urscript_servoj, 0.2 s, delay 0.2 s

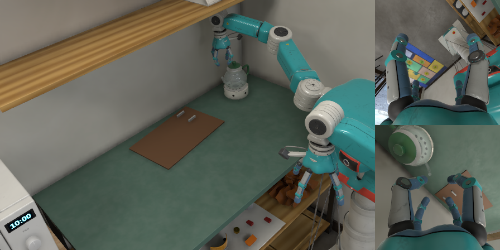R joints 89 136 -92 56 -80 103 103, 31 -812 246, -2 0 -100, 96 27 -2, 55, tips 0 -34 123, 34 0 123, 0 34 123, -34 0 123. L joints 113 39 -63 84 -65 109 -14, 413 71 343, 0 0 -100, 0 -100 0, 126, tips 0 73 123, 73 0 123, 0 -73 123, -73 0 123. Torso joints 426. Base. Camera 1034 529 1109, -40 -70 -59, -82 56 -12
servoj([1.5567, 2.3690, -1.6022, 0.9748, -1.3892, 1.7968, 1.7901]) # right
rq_move(145) # right
set_thumb([0.000, -0.034, 0.123]) # right
set_index([0.034, 0.000, 0.123]) # right
set_middle([0.000, 0.034, 0.123]) # right
set_ring([-0.034, 0.000, 0.123]) # right
servoj([1.9723, 0.6838, -1.0992, 1.4578, -1.1353, 1.8999, -0.2493]) # left
rq_move(0) # left
set_thumb([0.000, 0.073, 0.123]) # left
set_index([0.073, 0.000, 0.123]) # left
set_middle([0.000, -0.073, 0.123]) # left
set_ring([-0.073, 0.000, 0.123]) # left
set_torso([0.426])
set_base([0.000, 0.000, 0.0000])

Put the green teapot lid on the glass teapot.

servoj([1.5478, 2.3632, -1.5797, 1.0655, -1.3636, 1.7892, 1.8934]) # right
rq_move(144) # right
set_base([0.000, 0.000, -0.0002])
